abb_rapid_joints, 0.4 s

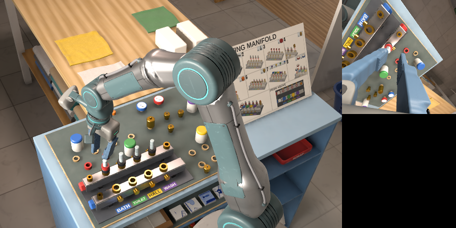R joints -23 20 113 1 40 85, 497 201 156, 11 6 -99, 88 46 13, 28. Torso joints 214. Base. Camera -330 502 1172, 59 -40 -70, -52 -85 5
MoveAbsJ [-23.0,19.6,113.3,1.0,39.7,84.7], vmax, fine, tool0;
g_MoveTo 28.1;
Set_torso [213.6];
Set_base [0.0,0.0,0.0];

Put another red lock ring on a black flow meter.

MoveAbsJ [-21.7,31.2,104.5,6.4,35.5,63.5], vmax, fine, tool0;
Set_base [0.2,0.2,0.0];
